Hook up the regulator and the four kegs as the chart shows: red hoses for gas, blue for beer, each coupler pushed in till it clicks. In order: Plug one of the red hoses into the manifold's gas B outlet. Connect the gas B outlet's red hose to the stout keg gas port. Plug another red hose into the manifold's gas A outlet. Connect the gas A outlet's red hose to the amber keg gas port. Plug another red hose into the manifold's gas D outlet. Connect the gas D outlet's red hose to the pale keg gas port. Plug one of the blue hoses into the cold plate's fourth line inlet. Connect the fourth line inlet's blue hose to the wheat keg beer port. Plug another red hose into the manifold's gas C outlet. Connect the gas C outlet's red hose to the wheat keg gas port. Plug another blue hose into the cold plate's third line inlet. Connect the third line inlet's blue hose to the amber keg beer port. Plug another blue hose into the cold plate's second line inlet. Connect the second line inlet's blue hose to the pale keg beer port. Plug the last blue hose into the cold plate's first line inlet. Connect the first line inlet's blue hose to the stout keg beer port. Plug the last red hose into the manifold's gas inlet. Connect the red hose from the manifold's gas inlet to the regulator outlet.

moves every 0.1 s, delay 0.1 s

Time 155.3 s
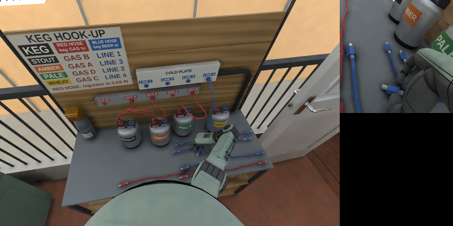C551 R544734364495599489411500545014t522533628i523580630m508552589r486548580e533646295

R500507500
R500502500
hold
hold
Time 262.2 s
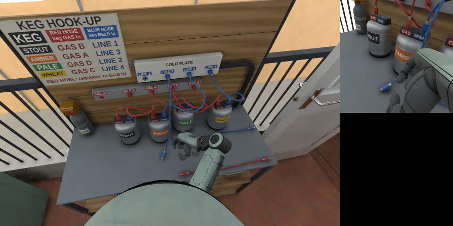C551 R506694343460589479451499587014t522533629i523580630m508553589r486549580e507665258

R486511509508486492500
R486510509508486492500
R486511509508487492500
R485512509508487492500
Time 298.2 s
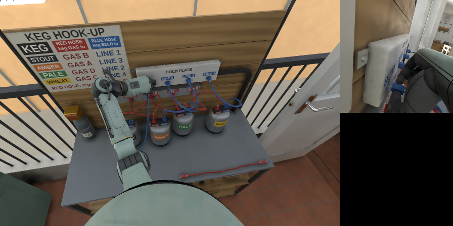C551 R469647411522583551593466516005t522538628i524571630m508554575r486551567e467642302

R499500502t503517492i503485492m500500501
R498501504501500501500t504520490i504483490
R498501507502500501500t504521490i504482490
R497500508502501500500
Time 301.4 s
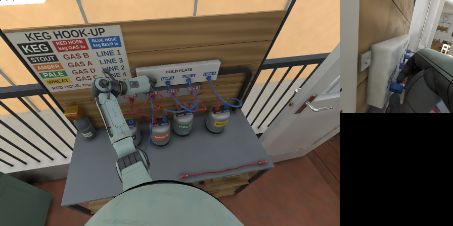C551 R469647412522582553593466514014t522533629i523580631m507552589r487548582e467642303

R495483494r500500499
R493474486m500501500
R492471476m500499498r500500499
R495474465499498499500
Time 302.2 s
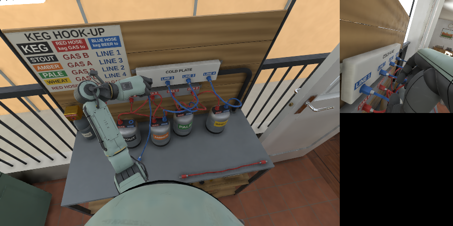C551 R467631388522584550589462524014t522533629i523580631m508552590r487548580e466648293

R510503452490488489500
R511503452491488489500
R511504453491487490500
R510509458490486492500
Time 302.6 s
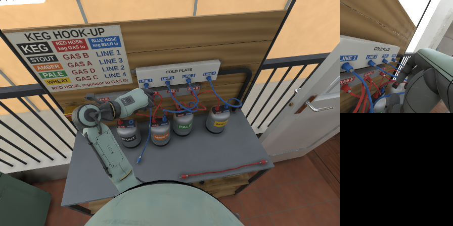C551 R472632367527586543575453546014t522533629i523580631m508552590r487548580e473657278

R509514464491485495500
R508519472492484498500
R507523479492483501500
R506526485493483503500
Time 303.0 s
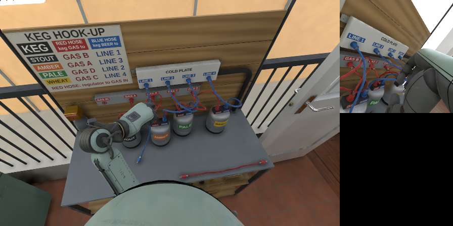C551 R475639352522590538558456569014t522533629i523580631m508552590r487548580e483664262

R505527489494483505500
R504528492494483506500
R503528494495483507500
R503529494495484507500
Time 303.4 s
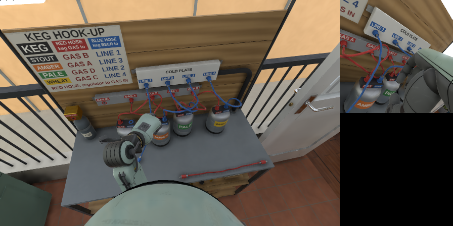C551 R477652347506594533540468586014t522533629i523580631m508552590r487548580e496667248

R503529494495484507500
R503529495495483507500
R504530495495483507500
R504530495495484507500
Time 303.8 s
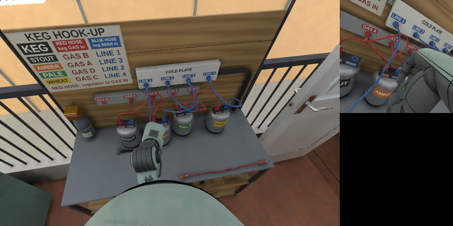C551 R477665344488596524519479596014t522533629i523580631m508552590r487548580e501666234

R503530496495484507500
R503530496495484507500
R503530496495484507500
R503530496494483507500
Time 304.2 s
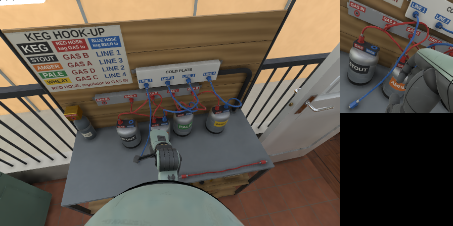C551 R478678341474596511496487599014t522533629i523580631m508552590r487548580e499665228

R503529496494483507500
R503529496495484507500
R502530496495484506500
R502530496494484506500
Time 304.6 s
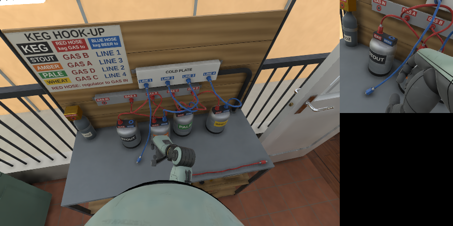C551 R478692339463593495471494596014t522533629i523580631m508552590r487548580e496666232

R503528496494485507500
R504521497494491506500
R505513499494499504500
R504506499496503502500
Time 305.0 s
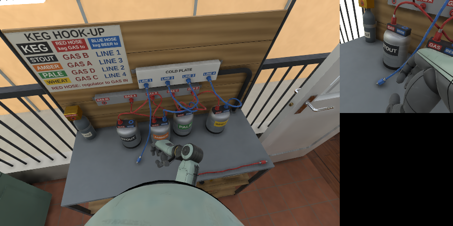C551 R480702336456588480455498589014t522533629i523580631m508552590r487548580e497667241

hold
R500500500
hold
hold
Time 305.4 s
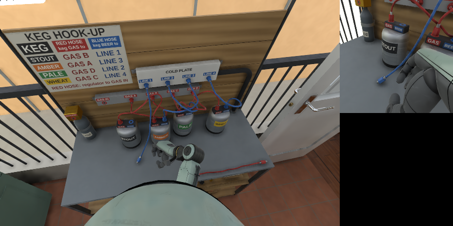C551 R480703337455587479458500591014t522533629i523580631m508552590r487548580e498667242

R494503503502497497500
R486507506506494493500
R481510508508493490500
R479511509509492489500
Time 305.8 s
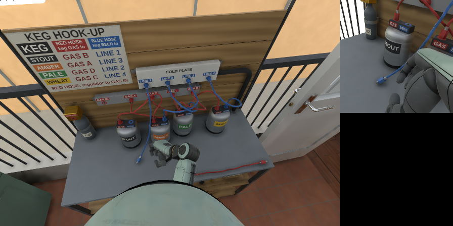C551 R476706339462591481452498588014t522533629i523580631m508552590r487548580e498667242

R478511510509491488500
R478511510509492488500
R478512510510492489500
R479512509510491489500
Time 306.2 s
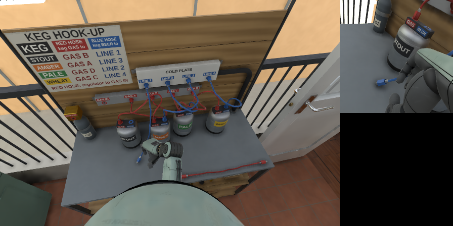C551 R467711343482598490441497580014t522533629i523580631m508552590r487548580e498667242

R478512509509491488500
R478513509509492489500
R479514509509492489500
R480516509509492489500
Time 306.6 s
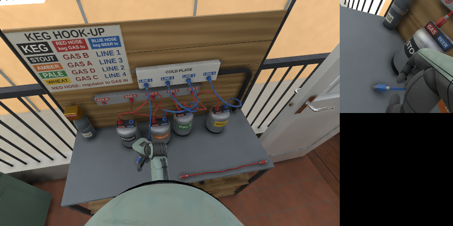C551 R459717348500600502430498571014t522533629i523580631m508552590r487548580e498667244

R484520506507493492500
R491525503505496496500
R497526502
R500523500
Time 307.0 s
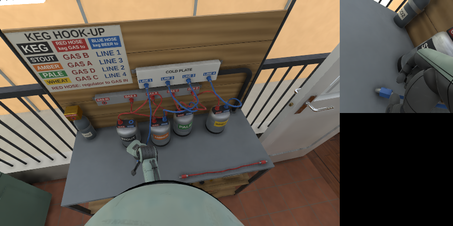C551 R453727351511599512424500565014t522533629i523580631m508552590r487548580e498667246

R501518500
R500515499
R500509500
hold
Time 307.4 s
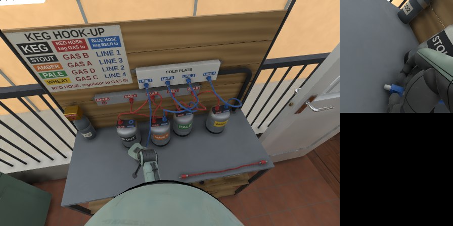C551 R453734351510599512424500565014t522533629i523580631m508552590r487548580e498667246

R500500500500500500500
hold
hold
R500501500t500502500i500498500
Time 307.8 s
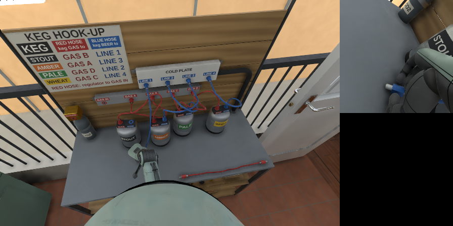C551 R453735351510599512424500565014t522533629i523580631m508552590r487548580e497667246

Rt500505500i500495500
R500502500
R500502500t500502500i501495500
Rt500497500i501495500
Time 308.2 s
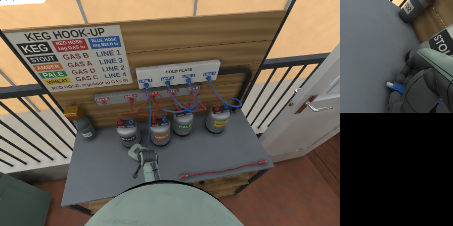C551 R453735351510599512424500565008t522537629i524575631m508552590r487548580e497667246

R500501500i501495500
Ri500495500
Ri500495500
Ri500495500
